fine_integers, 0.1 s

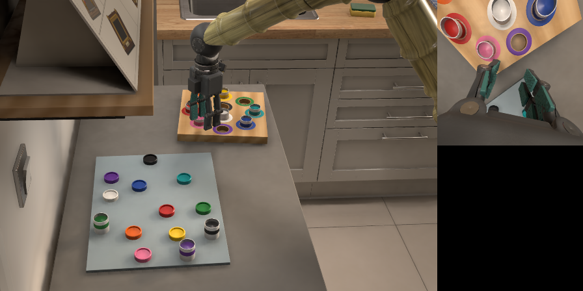R 630 -643 949, 0 -1 -100, -34 94 -1, 50. Camera 1083 715 1833, -28 -78 -56, -95 32 3
62993,-64277,94928,5405,-30919,123,5040

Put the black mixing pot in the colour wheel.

64386,-59224,94981,5409,-30922,46,5040
